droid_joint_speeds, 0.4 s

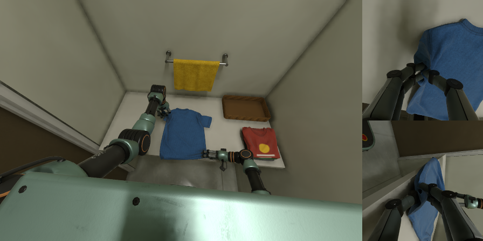R joints -10 12 80 80 -76 -106, 363 -116 38, 12 89 -44, 6 44 90, 0, tips 0 -6 146, 12 1 146, -12 6 148. L joints 37 -7 52 -5 -88 108, 607 168 87, 1 -1 -100, 24 -97 2, 0, tips 0 9 145, 12 -4 146, -12 -3 147. Torso joints 842. Base. Head 5 57. Camera 124 6 790, 54 5 -84, 9 -100 0

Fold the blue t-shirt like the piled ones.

[0.00, 0.00, 0.00, 0.00, 0.00, 0.00, 1.00, 0.000, 0.000, 0.000, 0.000, 0.000, 0.000, 0.000, 0.000, 0.000, -0.08, -0.06, 0.17, 0.12, 0.04, -0.20, 1.00, 0.000, 0.000, 0.000, 0.000, 0.000, 0.000, 0.000, 0.000, 0.000, 0.000, 0.000, 0.000, 0.000, 0.00, 0.00]
